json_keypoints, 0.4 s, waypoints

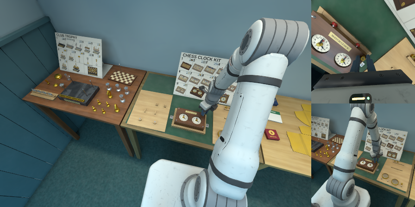R 519 -34 65, 0 -1 -100, 71 -71 0, 19. Base. Camera -3 166 764, 60 13 -79, 21 -98 0
{"arm": {"points": [519.1, -33.1, 184.7, 505.7, -20.0, 64.6, 532.9, -47.4, 64.8]}, "base": [0.0, 0.0, 0.000]}

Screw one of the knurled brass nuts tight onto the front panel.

{"arm": {"points": [518.9, -32.7, 184.8, 500.0, -36.2, 64.8, 538.2, -31.3, 64.8]}, "base": [-0.5, 0.0, 0.000]}
